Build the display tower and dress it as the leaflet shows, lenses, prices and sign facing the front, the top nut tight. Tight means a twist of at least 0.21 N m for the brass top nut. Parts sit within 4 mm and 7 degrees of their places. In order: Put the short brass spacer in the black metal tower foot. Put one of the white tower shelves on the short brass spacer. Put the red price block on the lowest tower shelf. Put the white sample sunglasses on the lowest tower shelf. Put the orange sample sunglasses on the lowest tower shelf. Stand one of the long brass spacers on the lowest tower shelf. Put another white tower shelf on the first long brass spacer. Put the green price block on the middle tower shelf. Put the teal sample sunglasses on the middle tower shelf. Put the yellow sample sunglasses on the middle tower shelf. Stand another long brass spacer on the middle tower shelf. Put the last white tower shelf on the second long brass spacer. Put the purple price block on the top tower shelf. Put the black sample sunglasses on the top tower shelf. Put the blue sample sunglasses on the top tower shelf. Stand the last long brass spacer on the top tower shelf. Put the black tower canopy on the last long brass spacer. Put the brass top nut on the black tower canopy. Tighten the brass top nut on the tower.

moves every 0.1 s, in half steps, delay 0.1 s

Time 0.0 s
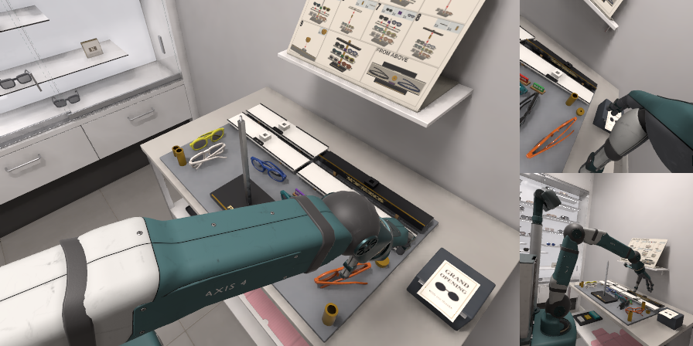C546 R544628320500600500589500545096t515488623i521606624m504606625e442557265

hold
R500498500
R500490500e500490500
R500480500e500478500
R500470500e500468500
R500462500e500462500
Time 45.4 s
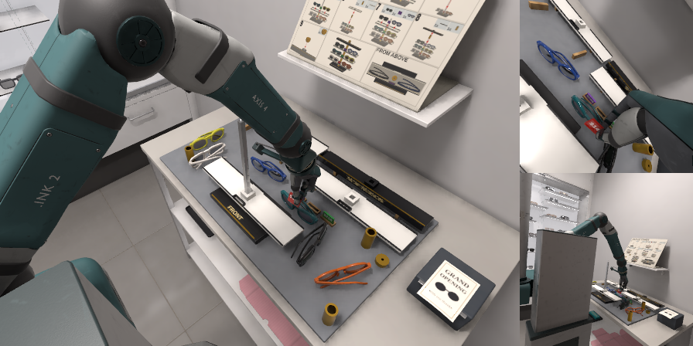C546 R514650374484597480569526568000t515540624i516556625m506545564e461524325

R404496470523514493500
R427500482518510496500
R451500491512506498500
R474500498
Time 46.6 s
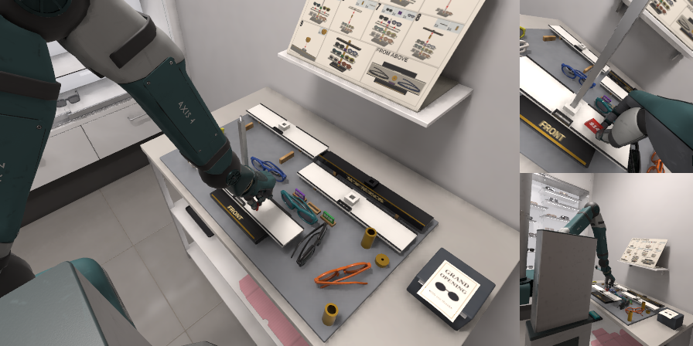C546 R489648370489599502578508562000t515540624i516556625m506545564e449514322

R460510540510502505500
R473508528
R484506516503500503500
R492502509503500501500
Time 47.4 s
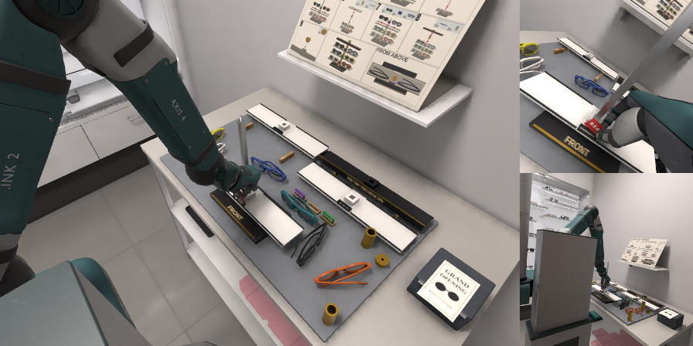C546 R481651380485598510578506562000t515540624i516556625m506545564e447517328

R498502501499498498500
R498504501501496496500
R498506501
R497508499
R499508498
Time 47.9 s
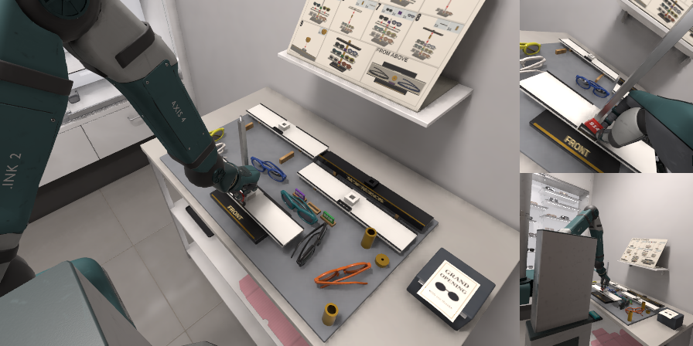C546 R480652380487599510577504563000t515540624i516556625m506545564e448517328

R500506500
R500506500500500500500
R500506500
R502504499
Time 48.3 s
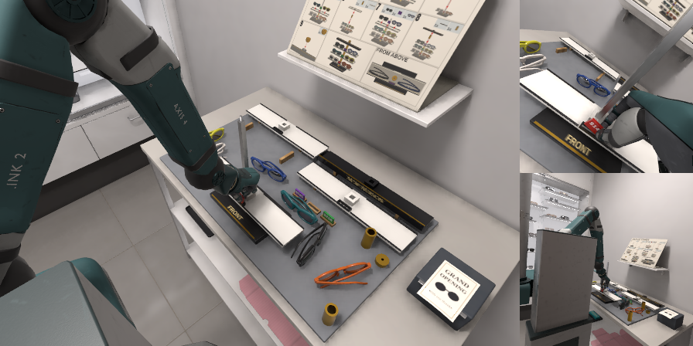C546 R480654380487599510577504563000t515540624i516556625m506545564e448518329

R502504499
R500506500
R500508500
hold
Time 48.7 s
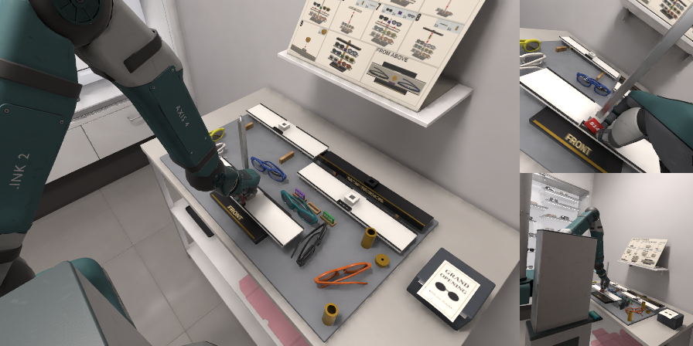C546 R480655380487599510577504563000t515540624i516556625m506545564e449519330

hold
hold
R500496500
R500490500
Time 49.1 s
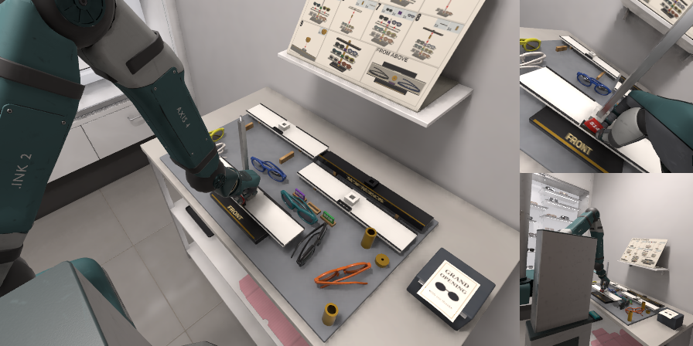C546 R480655380487599510577504563000t515540624i516556625m506545564e449520330

R499486498
R499486498
R500488500
hold
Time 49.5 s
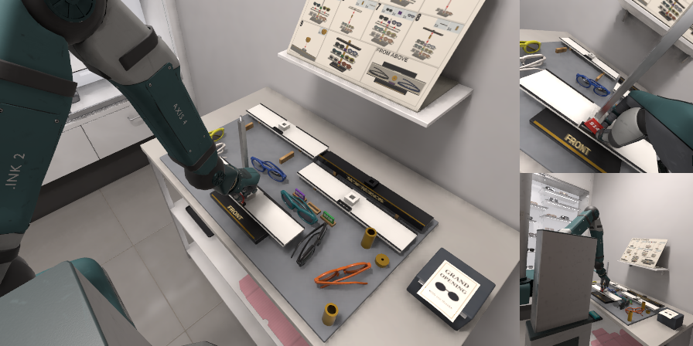C546 R480653379487599510577504563000t515540624i516556625m506545564e448518329

R500498500
hold
hold
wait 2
R501502502497496499500
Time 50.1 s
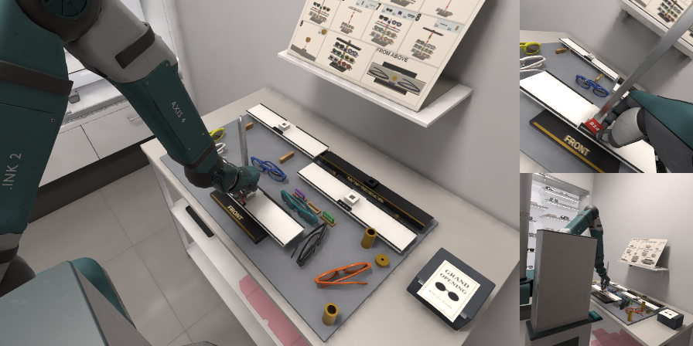C546 R480652379487599510577504563000t515540624i516556625m506545564e448517328

R501504504496494499500
R501506504
R501506502499498498500
R500506500
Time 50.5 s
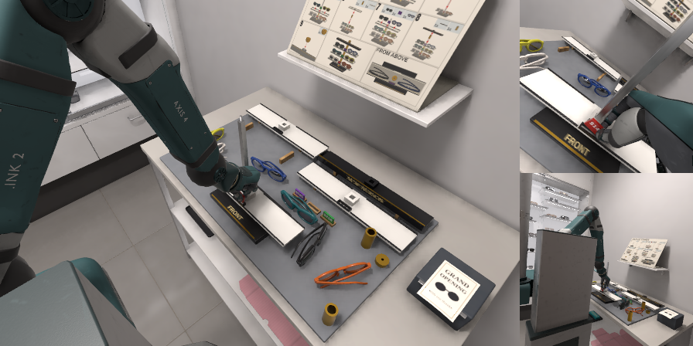C546 R481653380487599507576505565000t515540624i516556625m506545564e448518329

R498506501500500500500
R500506500
R500506500
R500508500
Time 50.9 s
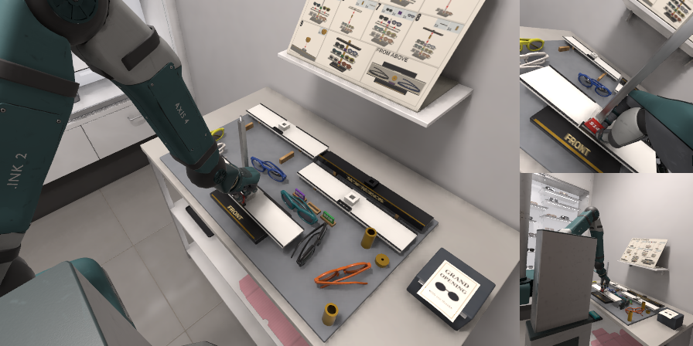C546 R481654380488599507575505566000t516540624i516556625m506545564e448519329

R500506500
R501506497
R501508497
R500508500
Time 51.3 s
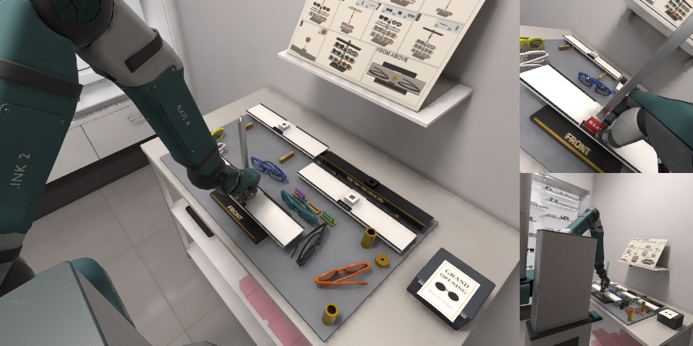C546 R481655380488599507575505565000t516540624i516556625m506545564e449519330

hold
hold
hold
R500498500
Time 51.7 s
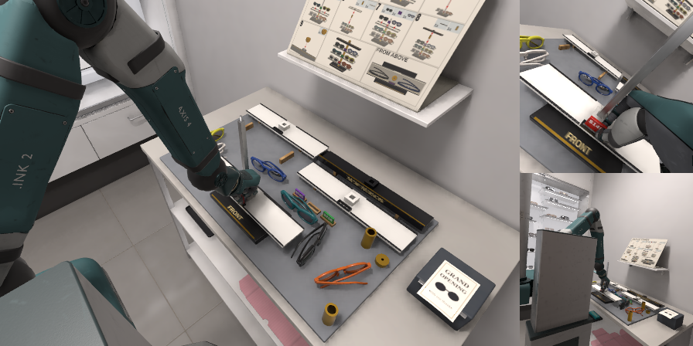C546 R481656380487599507575505566000t516540624i516556625m506545564e449520331

R500494500
R500492500
R500490500
hold
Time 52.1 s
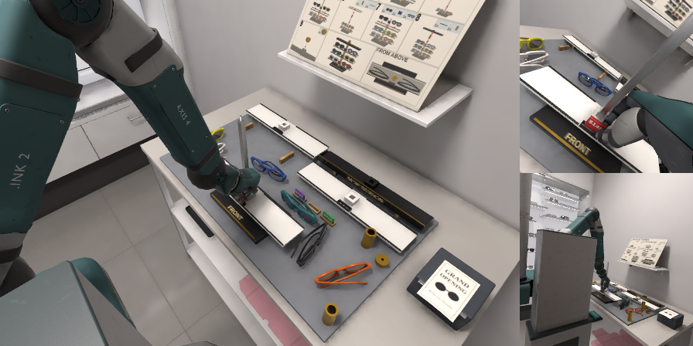C546 R481654380488599507575505566000t516540624i516556625m506545564e449519330

R500496500
hold
hold
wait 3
R513490487499502498500
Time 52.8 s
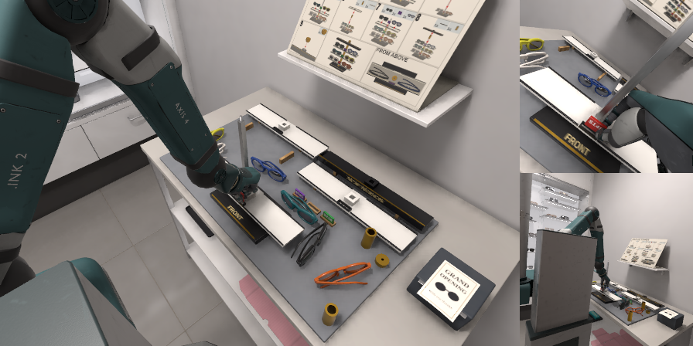C546 R481654380487599507575505565000t516540624i516556625m506545564e448519329

R528482476497504497500
R553478468496506495500
R577480465496508493500
R595490469493508492500
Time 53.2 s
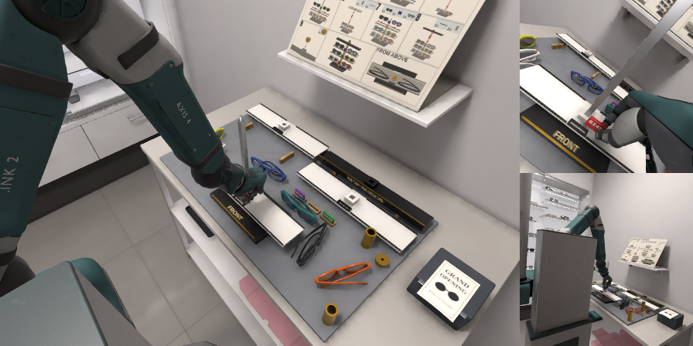C546 R487651375490599506577504563000t516540624i516556625m506545564e450517325

R603500475493506492500
R610508482493506492500
R611512485493504492500t499506498
R610516488494504494500
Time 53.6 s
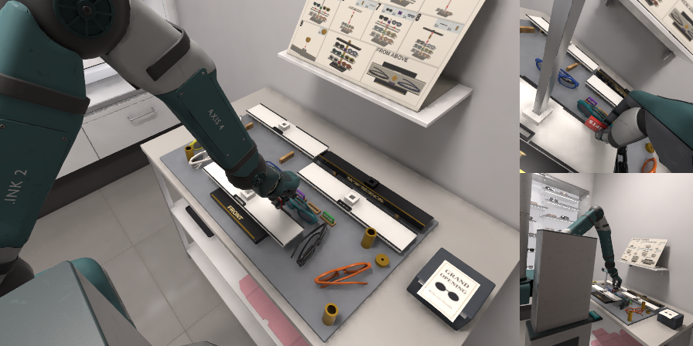C546 R508650370495600502580503559000t516540624i516556625m506545564e458519322

R607518487494504494500
R603518486496502493500
R592516487496502493500
R570514490496500495500
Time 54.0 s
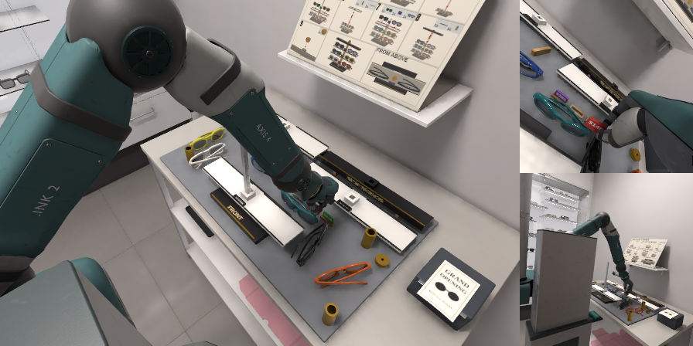C546 R531654368499600497582502557000t515540624i516556625m506545564e468528322

R546510492497500497500
R522504495
R508500498
hold
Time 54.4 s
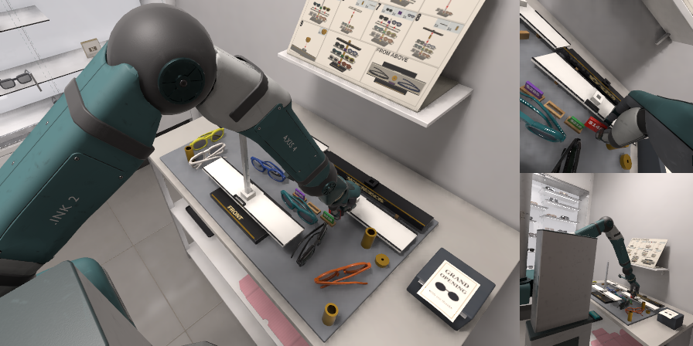C546 R542656366501600495582502557000t515540624i516556625m506545564e473533321

hold
B499500500
B493500500
B486500500
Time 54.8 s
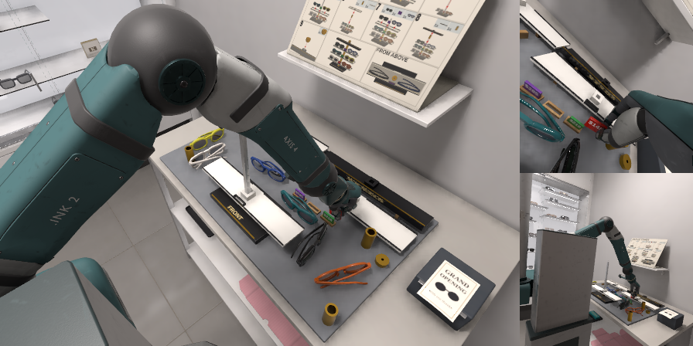C546 R542656366501600495582502557000t515540624i516556625m506545564e473533321

B484500500
hold
hold
hold
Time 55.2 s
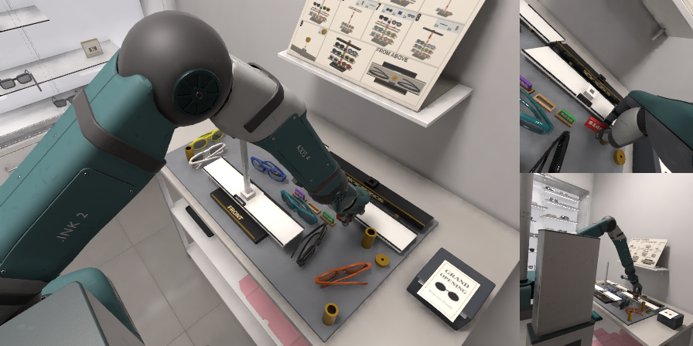C546 R546656361501600495582502557000t515540624i516556625m506545564e477533317

hold
hold
hold
hold
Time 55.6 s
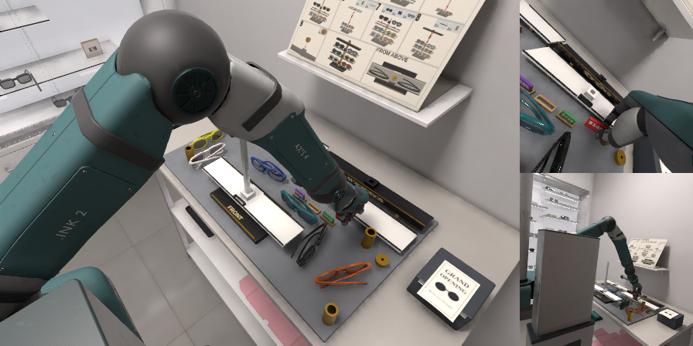C546 R546656362501600495582502557000t515540624i516556625m506545564e477533317

hold
hold
hold
R510518499499500498500
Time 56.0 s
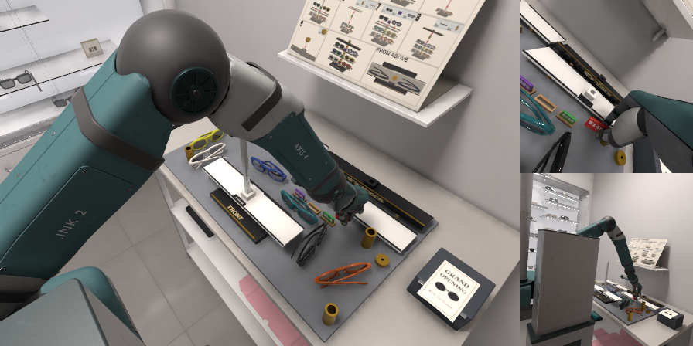C546 R545656362501600495582502557000t515540624i516556625m506545564e477533317

R522538497501500496500
R525542498
R519536500501500497500
R510522499501500497500
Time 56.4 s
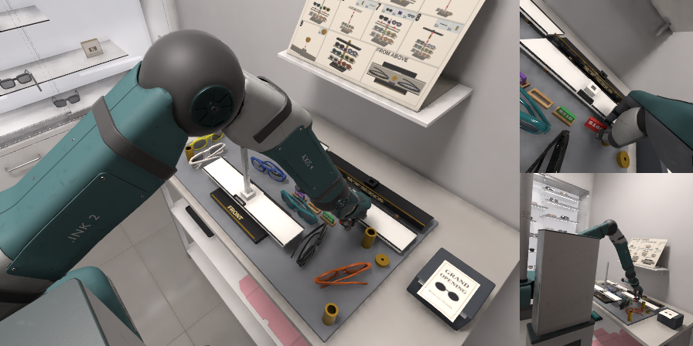C546 R549662362503600495582500557000t515540624i516556625m506545564e480538318

R504510499501500497500
R502502499
hold
hold
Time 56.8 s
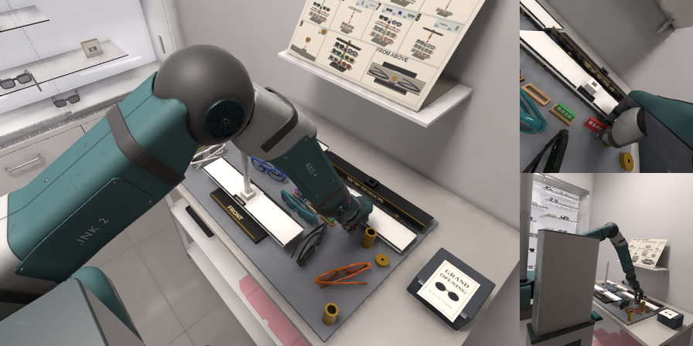C546 R550665362505600496582499557000t515540624i516556625m506545564e482541319

R499502498502502499500
R499506498
R500508500502502499500
R500508500
R500512500
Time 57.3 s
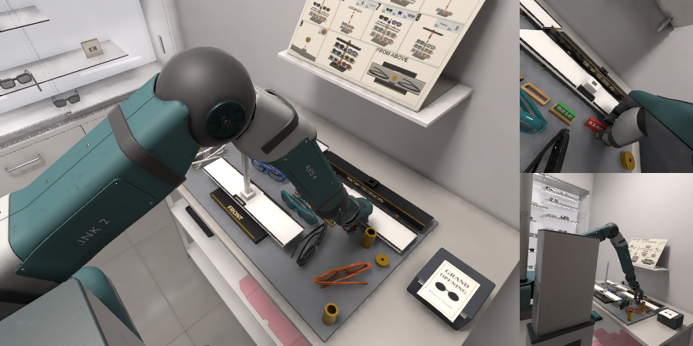C546 R551666362505600497583498556000t515540624i516556625m506545564e482542319

R500514500
R500514500
R500512500
R500510500
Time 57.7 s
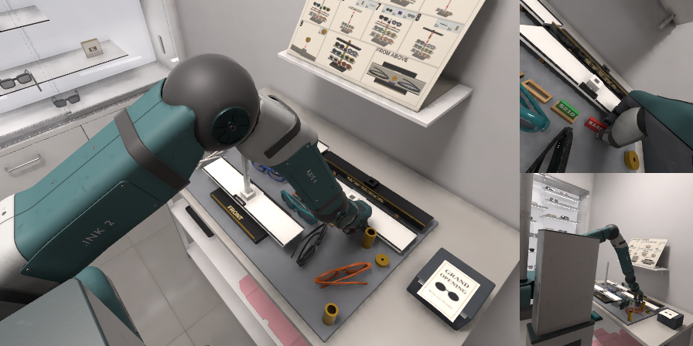C546 R551669362505600497583497556000t515540624i516556625m506545564e483544319

R500506500
R500504500
hold
Rt502506498i501495499
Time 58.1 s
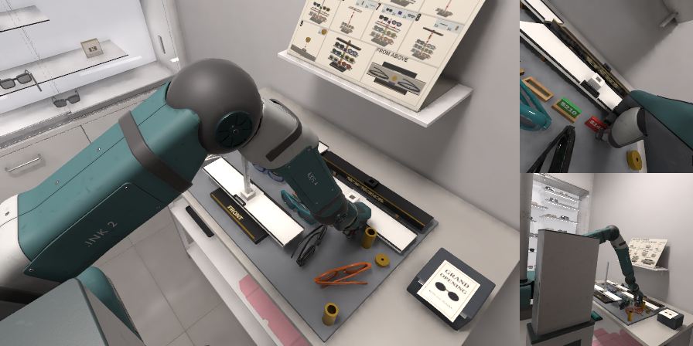C546 R551671362505600497583497556000t515540624i516556625m506545564e484545320

hold
Rt501504499i501496499
Rt500501499i500498499
Rt499499500i499501499
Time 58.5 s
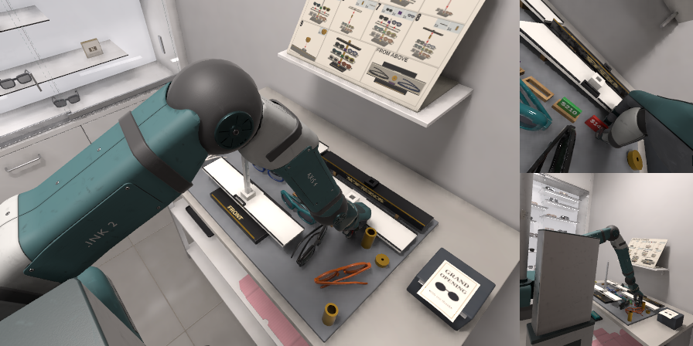C546 R551671362505600497583497556000t516540624i516556625m506545564e484545320

Rt499497500i499503500
Rt499495500i499505500
Rt500490500i499508500m500501503
Rt500493500i499504500m500501504
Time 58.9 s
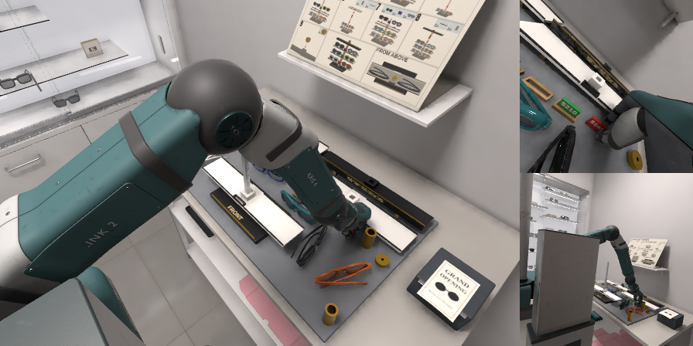C546 R551671362505600497583497556000t515537624i516559625m506545564e484545320

Rm500498507
R497498499m500499506
R497484497m500499504
R494470496m500500502
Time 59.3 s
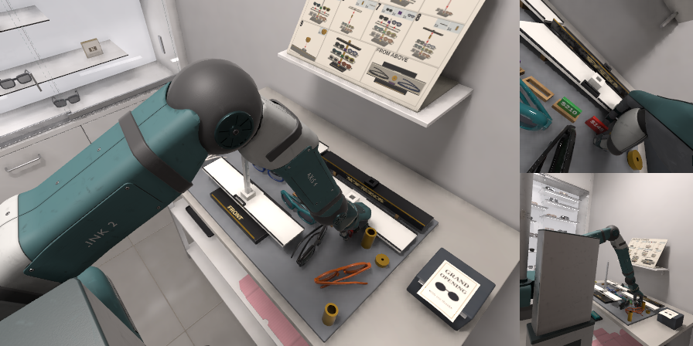C546 R550671362505600497583497556008t515531624i515564625m506543571e484545320

R497460499499502504500m500500502
R503454503499504509500
R506460506495504512500
R506472506495504512500
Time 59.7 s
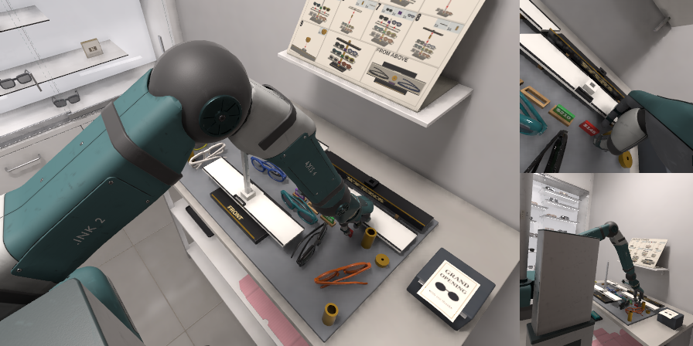C546 R550663361502600497584500554008t515530624i515563625m507543574e481539318

R506484504497502509500
R503492501499502504500
R500498500
R500500500500500500500
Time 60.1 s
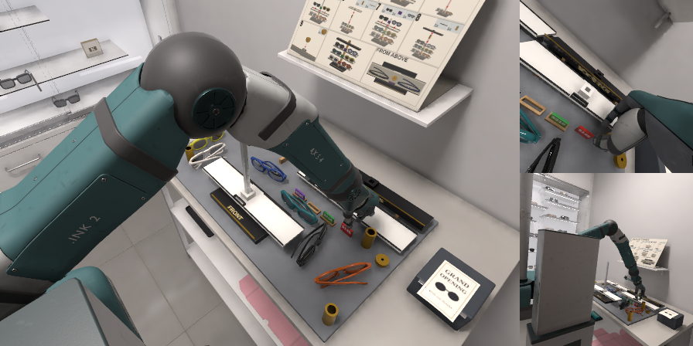C546 R551658362495600494585507553008t515530624i515563625m507544574e480538318

R500500500
hold
R500502500
R500514500503506501500
R502526499506510504500
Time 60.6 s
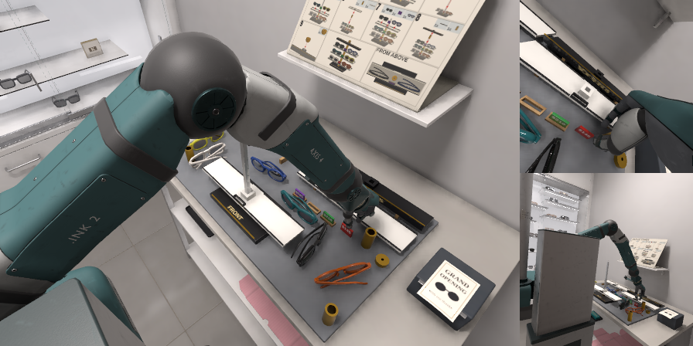C546 R551659362495600495585507552008t515530624i515563625m507544574e480538318

R502534499503508503500
R500536500
R500530500
R500522500
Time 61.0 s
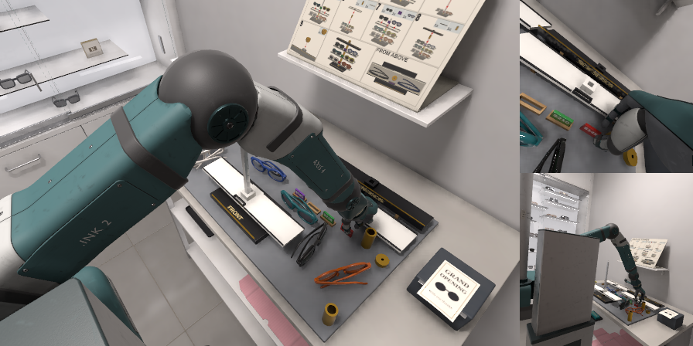C546 R551666362493600497587508548008t515530624i515563625m507544574e483543319

R500512500
hold
hold
Rt500505500i500496500
hold
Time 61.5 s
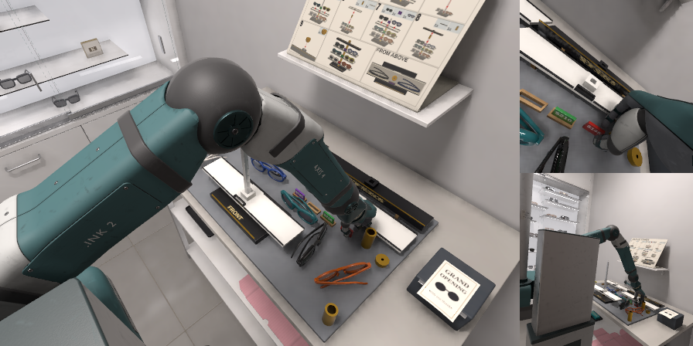C546 R551668362493600497587507548008t515530624i515563625m507544574e484545319

Ri500496500
Rt500504500i501496500
Rt500504500i501496500
Rt500504500i501496500
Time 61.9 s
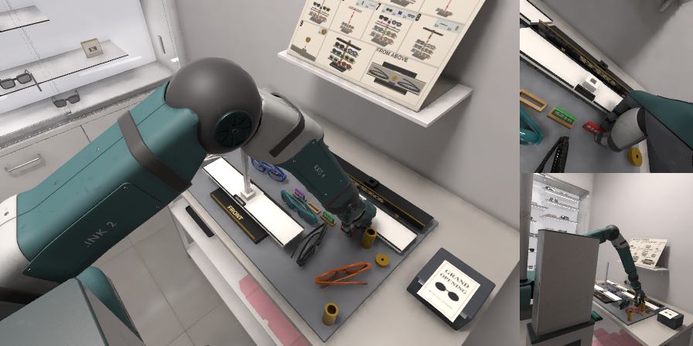C546 R551668362493600497587507548001t515535624i516559625m506544574e484545319

Rt500504500i500496500
Ri500498500
Rt500503499i500497499
Rt501506497i501494497m500500497
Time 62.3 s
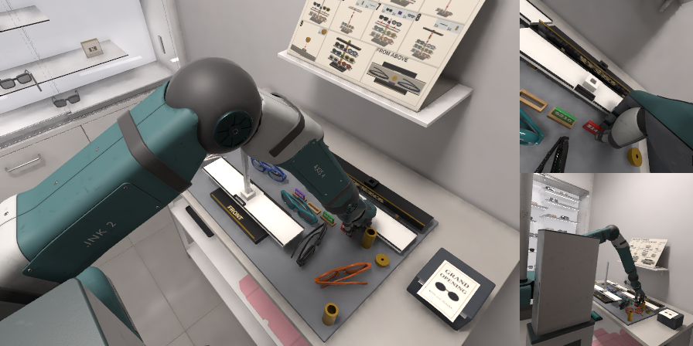C546 R551668362493600497587507548000t515538625i516556626m506544574e484545319

hold
Rt500507498i501493498m500500497
Rm500500497
Rm500500497
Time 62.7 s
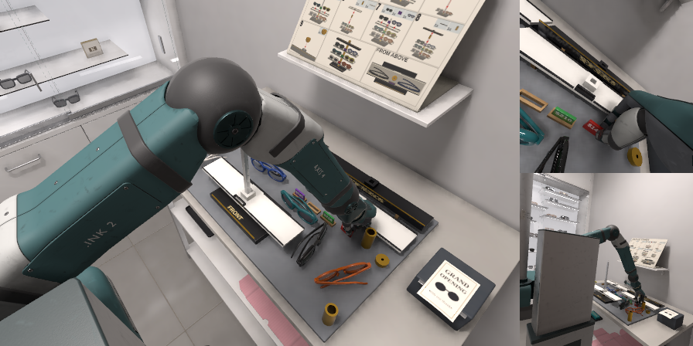C546 R551668362493600497587507548000t515539624i516555625m507544571e484545319

Ri501493498m500500497
R500496500
R500480500t501507498m500500497
R496460501
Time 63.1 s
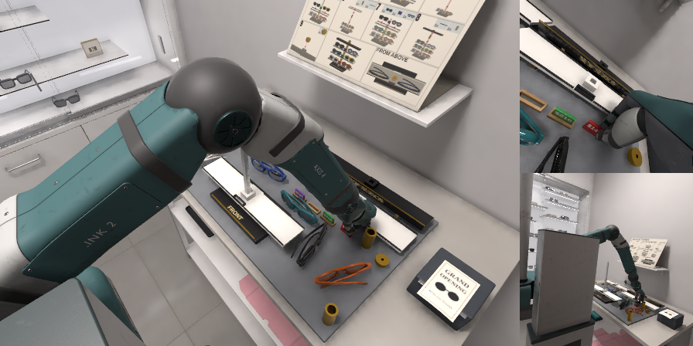C546 R551668362493600497587507548000t515539624i516555626m507544568e484545319

R478442503502502499500
R454434506504502501500
R425438509506500500500
R399452514509500501500
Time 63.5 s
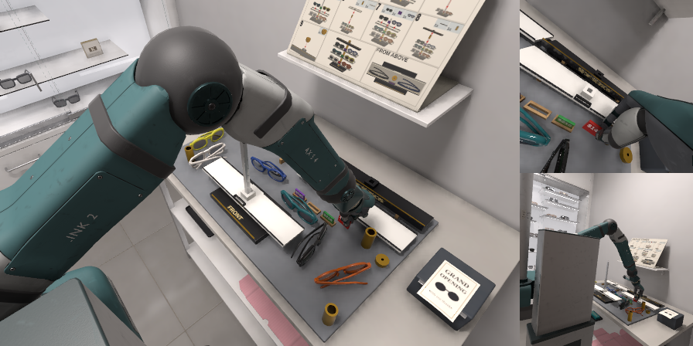C546 R546657363493600499588506548000t515539624i516555626m507544566e478535318

R385468516509498503500
R382480517508496504500
R380486518508494504500
R378490520508494506500
